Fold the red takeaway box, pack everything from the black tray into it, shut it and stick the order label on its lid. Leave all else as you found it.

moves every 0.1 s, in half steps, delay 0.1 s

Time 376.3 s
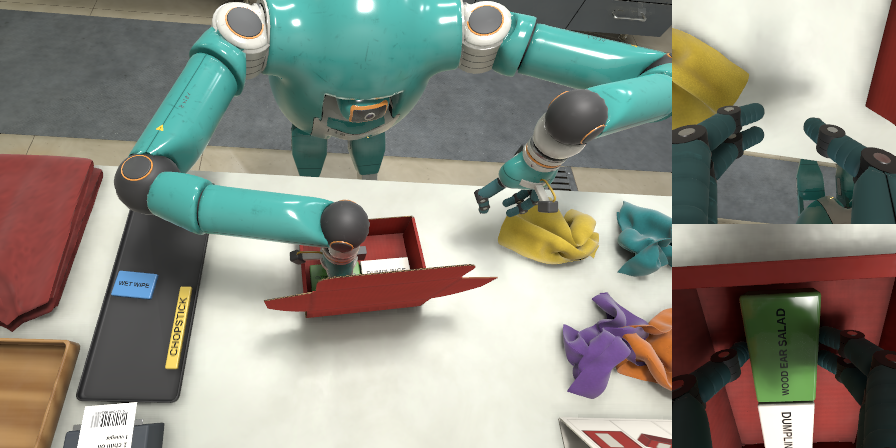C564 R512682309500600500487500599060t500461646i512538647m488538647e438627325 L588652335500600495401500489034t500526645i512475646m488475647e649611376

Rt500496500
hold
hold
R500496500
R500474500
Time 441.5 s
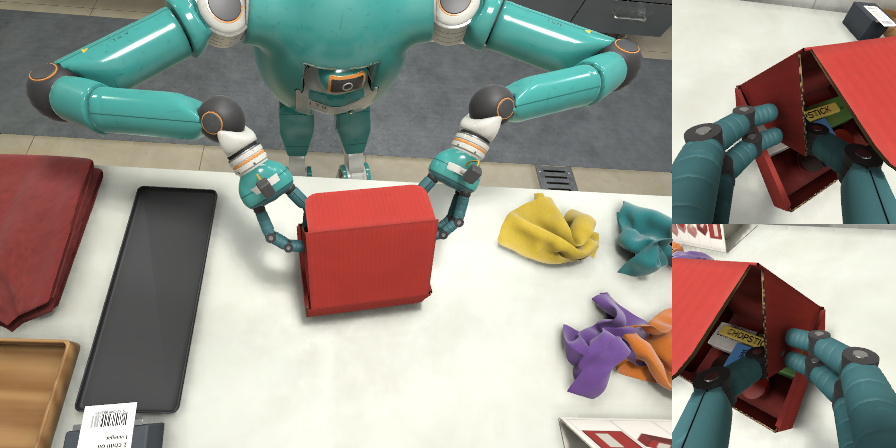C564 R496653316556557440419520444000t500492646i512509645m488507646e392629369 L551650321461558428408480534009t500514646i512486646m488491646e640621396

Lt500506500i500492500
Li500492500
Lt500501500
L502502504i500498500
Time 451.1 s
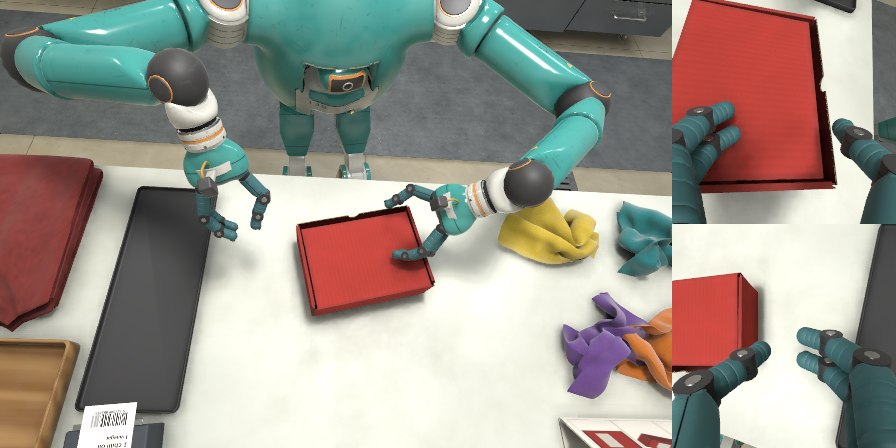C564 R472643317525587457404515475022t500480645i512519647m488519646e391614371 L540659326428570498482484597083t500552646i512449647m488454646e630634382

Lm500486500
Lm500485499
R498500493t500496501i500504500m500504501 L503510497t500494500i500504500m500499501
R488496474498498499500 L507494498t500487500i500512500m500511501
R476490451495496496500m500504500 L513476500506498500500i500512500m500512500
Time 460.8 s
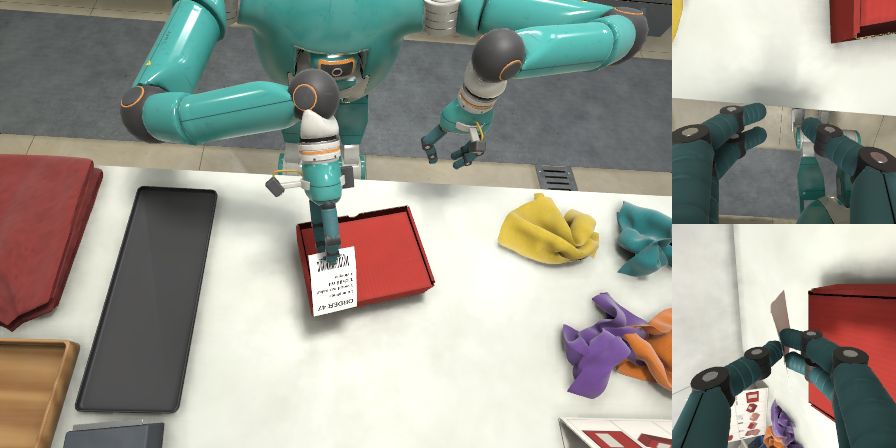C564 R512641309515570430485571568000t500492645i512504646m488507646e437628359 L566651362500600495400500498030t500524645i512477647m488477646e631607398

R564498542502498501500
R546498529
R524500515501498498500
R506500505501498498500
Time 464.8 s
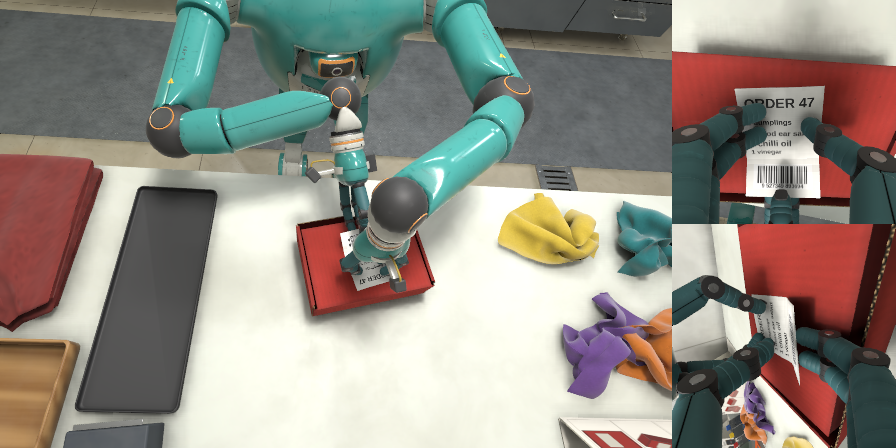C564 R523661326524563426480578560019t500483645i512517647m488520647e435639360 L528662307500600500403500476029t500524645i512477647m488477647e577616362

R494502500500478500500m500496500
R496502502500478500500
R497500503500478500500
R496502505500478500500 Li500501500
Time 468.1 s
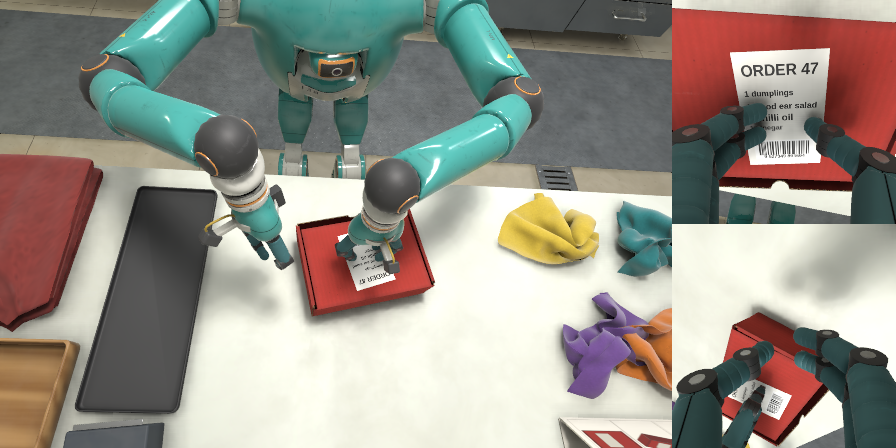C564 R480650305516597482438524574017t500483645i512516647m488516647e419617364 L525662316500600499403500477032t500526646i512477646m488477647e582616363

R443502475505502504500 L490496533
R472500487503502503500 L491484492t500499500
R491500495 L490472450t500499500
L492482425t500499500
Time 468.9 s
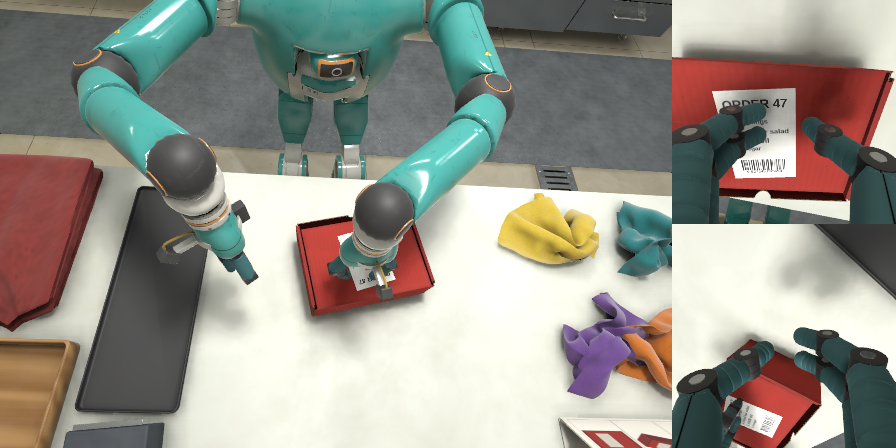C564 R472650301513598484438521575017t500483645i512516647m488516647e417616364 L522662304500600501403500477030t500524646i512477647m488477647e568615361

L494508535
L492508543
L490508546i500500501
L490508546
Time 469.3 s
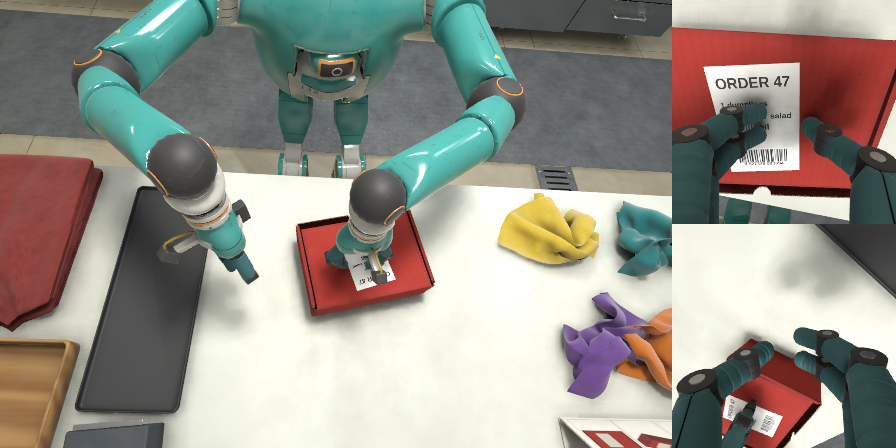C564 R472650302514598484438521575017t500483645i512516647m488516647e417616364 L520662312500600500403500477029t500524646i512478646m488477647e575616361

L491504545i500499501
L495488540
L504468532502500501500
L527450523499500502500i500499500
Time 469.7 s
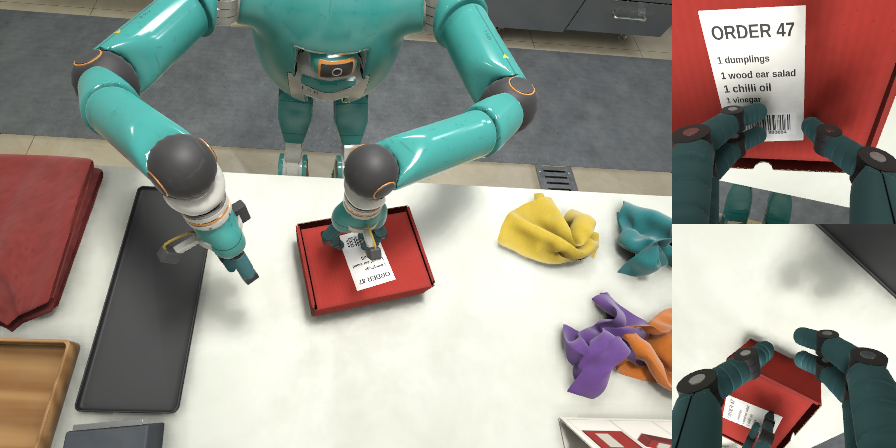C564 R472650301514598484438521575017t500483645i512516647m488516647e417617364 L520658321500600500403500478030t500524646i512477647m488477647e580615362

L554446517497500503500
L581464516495500503500
L599484516493502505500
L605492518492502506500
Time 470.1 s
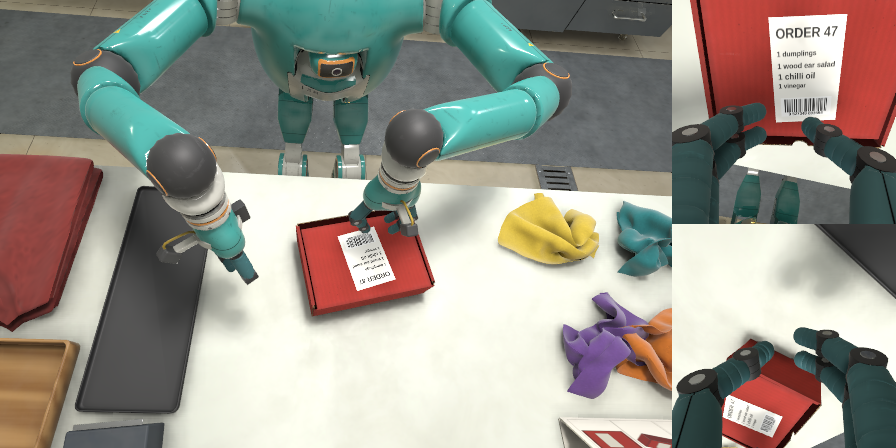C564 R472650301514598484438521575017t500483645i512516647m488516647e417617364 L539651325497600494402495478030t500524646i512477647m488477647e597612368

L607492520492500506500
L607492520493500505500
L602494519493500505500
L602494519493500505500
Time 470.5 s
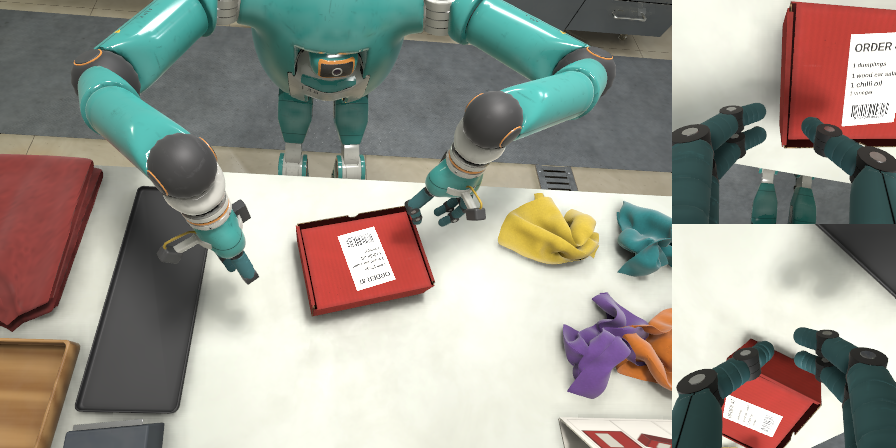C564 R472650301514598484438521575017t500483645i512516647m488516647e417617364 L562649329492599488403490479030t500524646i512477647m488477647e618612382

L598492517493500505500e568490574
L581494513493502505500e554486567
L559496511496502502500
L530498505
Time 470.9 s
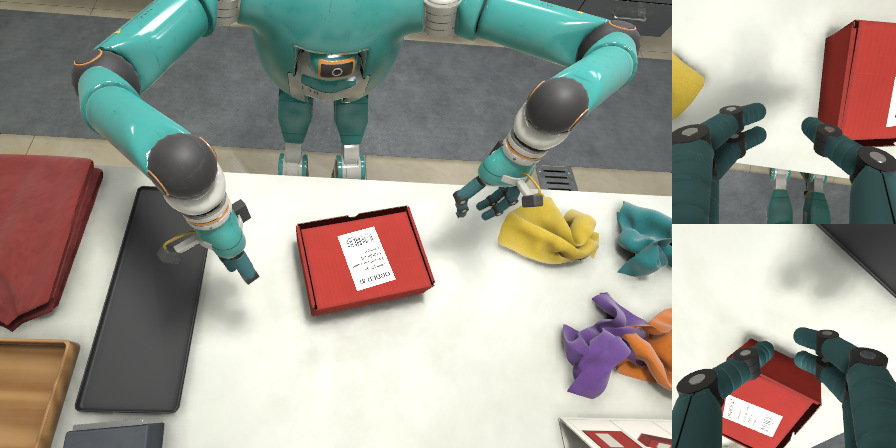C564 R472650302514598484438521575017t500483645i512516647m488516647e417616364 L577648332490598484403486480030t500524646i512476647m488477647e630610396

L507500501
L500500500
hold
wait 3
R502498501
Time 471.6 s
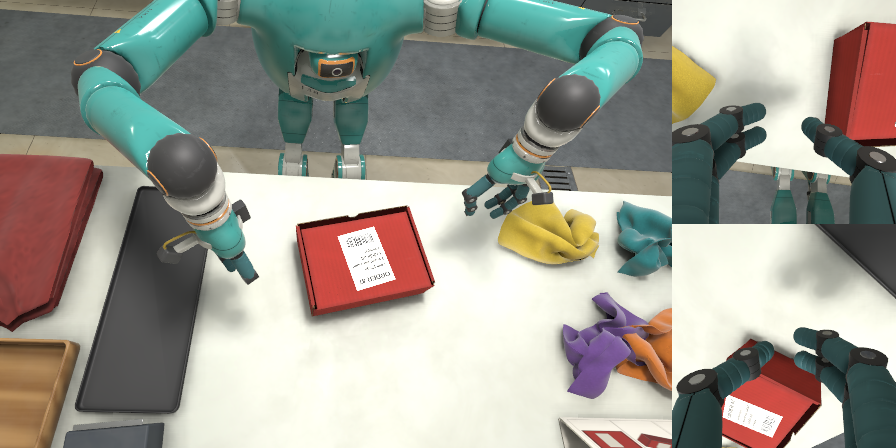C564 R472650301513598484438521575017t500483645i512516647m488516647e417617364 L578648332490598484403487480030t500524646i512476647m488477647e631610396

hold
hold
hold
R489488501t500491501i500509500m500509500 L507488504t500508500i500493500m500492500
R479476503t500483501i500517500m500517500 L518474510t500516500i500484500m500484500
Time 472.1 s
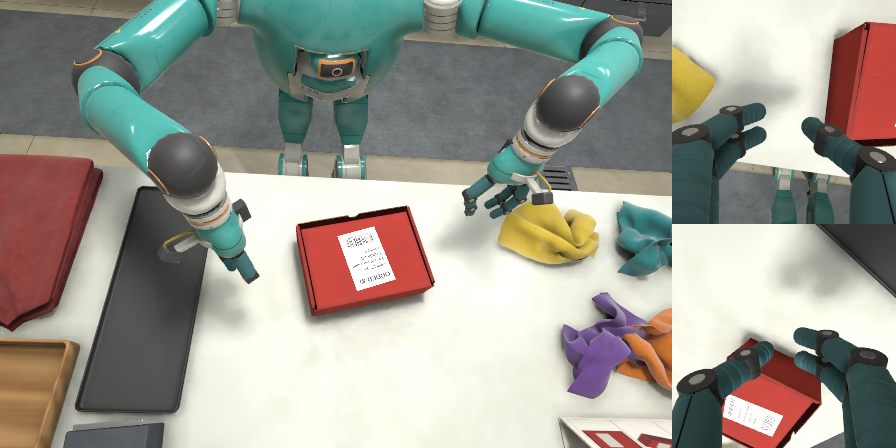C564 R471649302513598484438521575020t500481645i512518647m488518647e417616365 L579647333490598484403487480033t500526646i512475647m488475647e631610397

R473466504t500476500i500524500m500524500 L522466514t500523500i500477500m500477500
R471462504t500474500i500527500m500527500 L525464516t500523500i500477500m500477500
R475468502t500479500i500522500m500522500 L522468511
R482478503i500513499 L516476509i500492499
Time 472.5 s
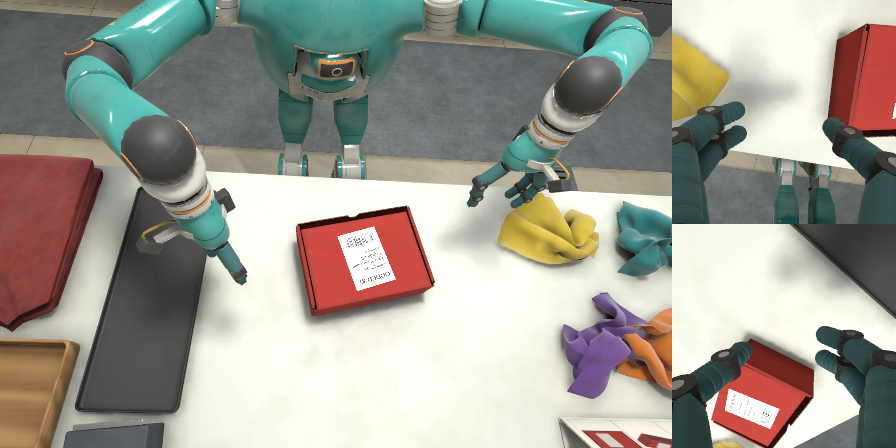C564 R466642302513598484438521575072t500455646i512544647m488544647e414612366 L583640336490598484403486480080t500550646i512452648m488452647e633607401

R490488502 L509488505
hold
hold
hold
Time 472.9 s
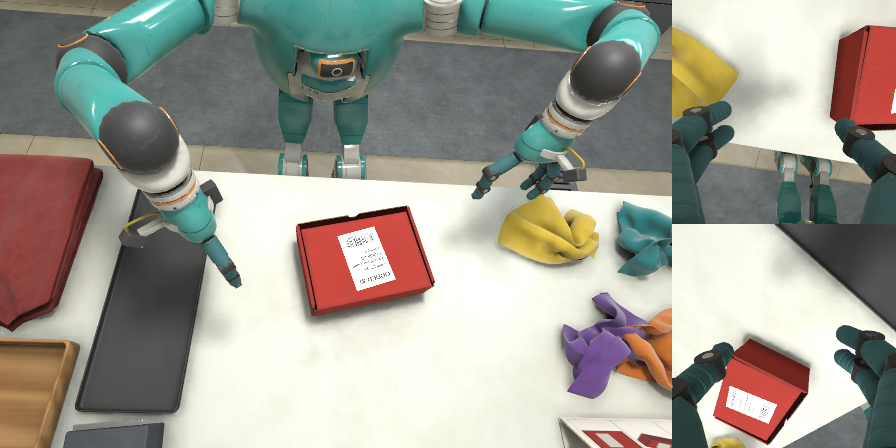C564 R464640303513598484438521575089t500446646i512553646m488553647e414612367 L585638337490598484403486480090t500554646i512447647m488448647e633607401

hold
hold
hold
hold
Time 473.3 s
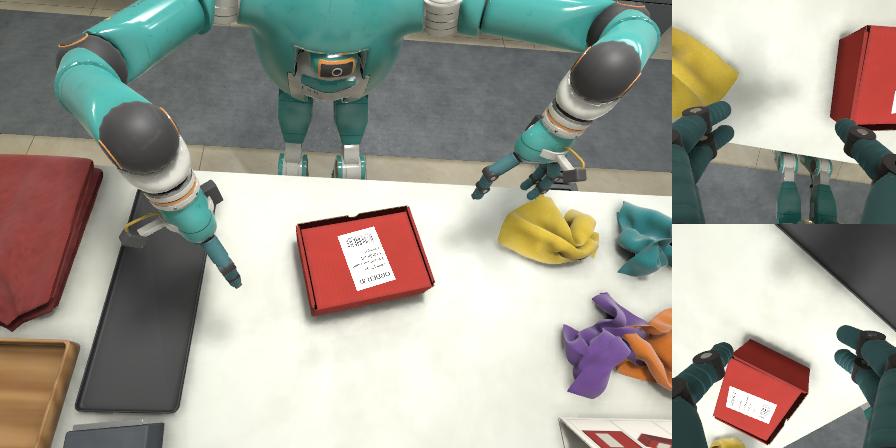C564 R464640303513598484438521575090t500446646i512553646m488553647e414612367 L585638336490598484403487480090t500554646i512447647m488448647e633607401

hold
hold
hold
hold
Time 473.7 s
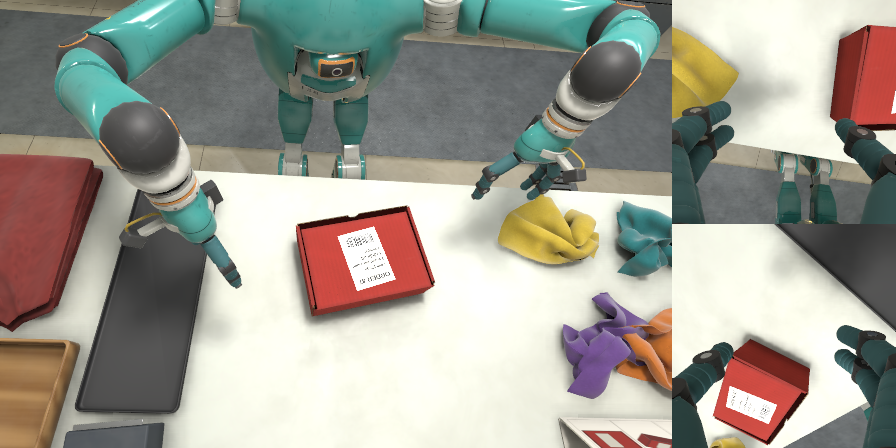C564 R464640303513598484438521575090t500446646i512553646m488553647e414612367 L585638336490598484403487480090t500554646i512447647m488448647e633607401

done
